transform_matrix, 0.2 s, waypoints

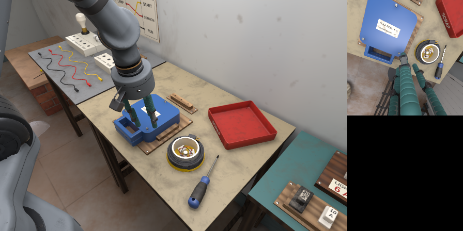R 492 5 140, 14 -1 -99, 70 -71 11, 47. Base. Camera 106 -282 594, 65 33 -68, 42 -91 -4
matrix: 0.703 0.697 0.141 0.492 0.705 -0.709 -0.008 0.005 0.094 0.105 -0.990 0.140; gripper: 0.047
base: 0.000 0.000 0.000

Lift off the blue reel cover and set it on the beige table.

matrix: 0.532 0.845 0.055 0.493 0.846 -0.533 0.001 0.065 0.030 0.046 -0.998 0.122
